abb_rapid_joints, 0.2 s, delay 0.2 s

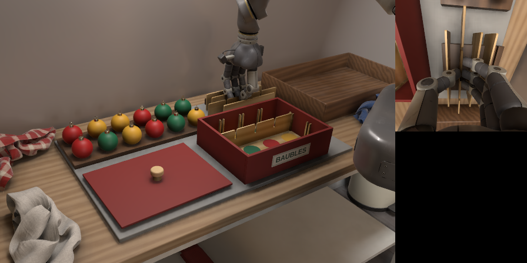R joints 20 54 -19 87 11 47 -36, 588 -340 79, 4 -2 -100, 90 -44 4, 0, tips 0 -12 175, 30 9 178, 0 10 177, -30 10 177. Torso joints 817. Base. Camera 92 783 628, 44 -75 -49, -86 -52 3
MoveAbsJ [20.0,54.0,-18.6,86.9,11.4,47.3,-35.6], vmax, fine, tool0;
g_MoveTo 0.0;
Set_thumb [0.0,-12.0,174.8];
Set_index [30.3,9.4,177.5];
Set_middle [0.0,9.6,177.3];
Set_ring [-30.3,9.7,177.2];
Set_torso [816.8];
Set_base [0.0,0.0,0.0];

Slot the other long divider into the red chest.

MoveAbsJ [20.1,53.1,-18.4,88.3,12.2,45.3,-35.5], vmax, fine, tool0;
g_MoveTo 0.1;
Set_thumb [0.0,12.4,161.4];
Set_index [30.3,-3.4,172.0];
Set_middle [0.0,-2.9,171.5];
Set_ring [-30.3,-3.4,171.2];
